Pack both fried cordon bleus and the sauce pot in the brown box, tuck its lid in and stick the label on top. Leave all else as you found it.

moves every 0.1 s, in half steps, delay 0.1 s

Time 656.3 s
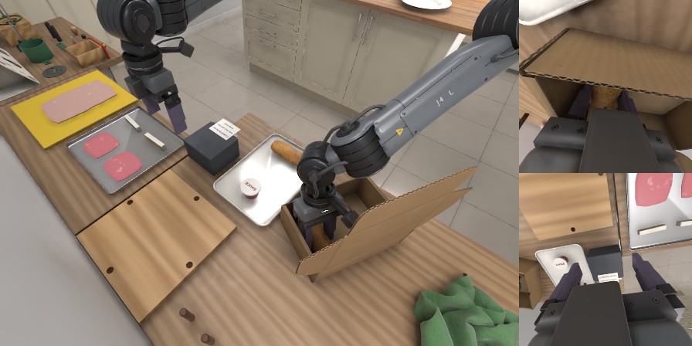C553 R443599363500600500425500566094e491544440 L532643308512595471592500538048e595540346

L496420536498488498500
L491434563496480497500
L487450585494476497510
L484468599494474497500
L481480604496474497500
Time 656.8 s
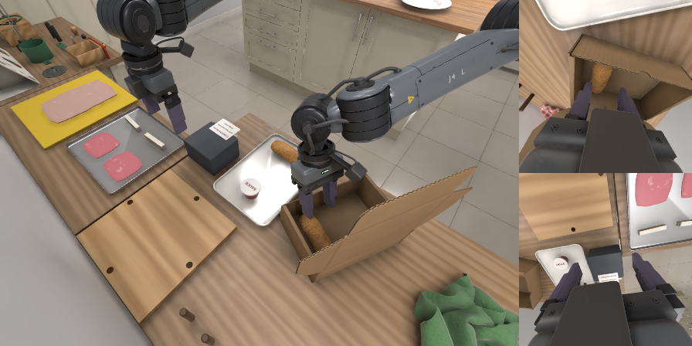C553 R443599363500600500425500566094e491544440 L530624321517594471587500550048e602545354

L479496606498476498500
L478508604500478500500
L480518602500480500500
L482524602502482500500
L482526602504484503500
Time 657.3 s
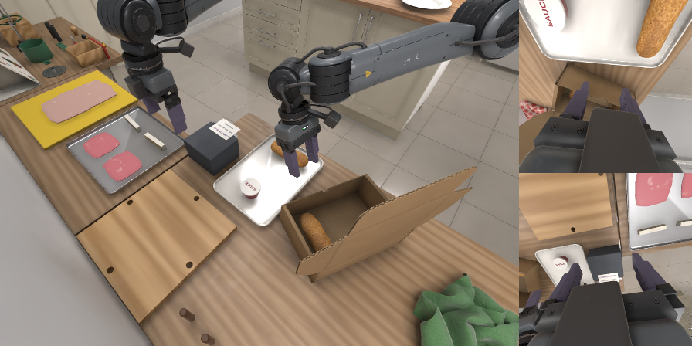C553 R443599363500600500425500566094e491544440 L525623346523593473575501566058e597549367

L484524599505488505500
L489520585505490505500
L492514566504494503500
L496508534
L498502510502498500500
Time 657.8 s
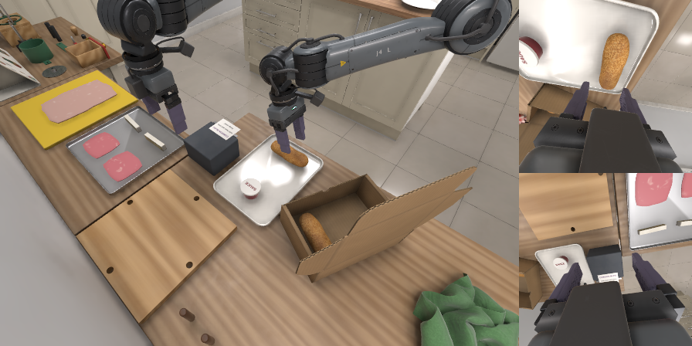C553 R443599363500600500425500566094e491544440 L521629373524595479566500575058e593551375

hold
hold
L500520500
L500542500
L500554500
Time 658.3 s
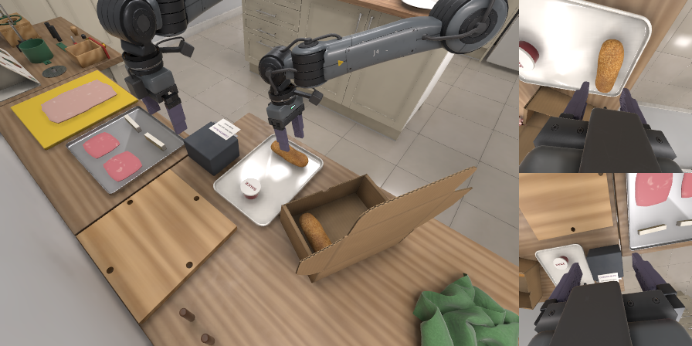C553 R443599363500600500425500566094e491544440 L521631375524595480565500576058e592551375

L500556502
L500548500
L500534500
L500518500
hold
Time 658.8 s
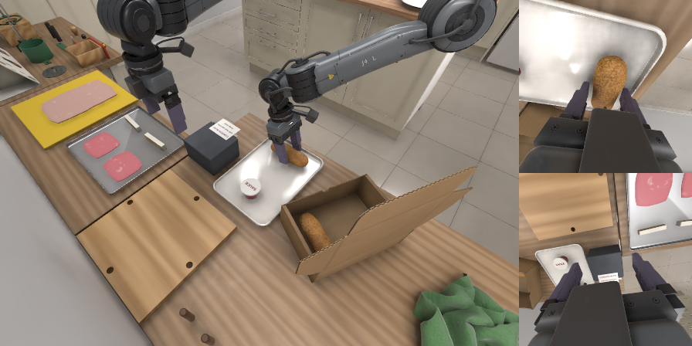C553 R443599363500600500425500566094e491544440 L521644375524595480565500576058e586549374

hold
L500498500500500500478
hold
hold
hold
hold
